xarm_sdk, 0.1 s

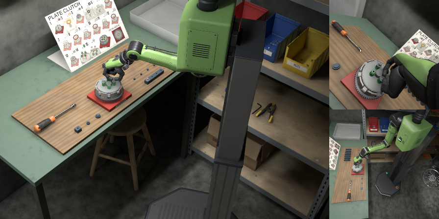R 458 -234 965, 0 0 -100, 97 -23 0, 0, tips 14 36 107, 22 55 109, 6 43 70, -10 42 62. Base. Camera -66 1304 2317, 13 -71 -69, -98 -21 4
arm.set_servo_cartesian([458.4, -233.7, 964.6, 180.0, 0.0, 76.5])
arm.set_gripper_position(0)
arm.move_thumb(14.2, 35.9, 107.2)
arm.move_index(21.8, 54.7, 108.7)
arm.move_middle(6.4, 43.3, 70.1)
arm.move_ring(-10.4, 41.6, 61.6)
base.move(0.0, 0.0, 0.0)

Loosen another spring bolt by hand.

arm.set_servo_cartesian([458.3, -234.0, 963.4, 180.0, 0.1, 76.4])
arm.set_gripper_position(5)
arm.move_thumb(13.6, 43.3, 104.2)
arm.move_index(21.8, 47.7, 105.7)
arm.move_middle(6.3, 43.4, 69.6)
arm.move_ring(-10.4, 41.5, 61.7)
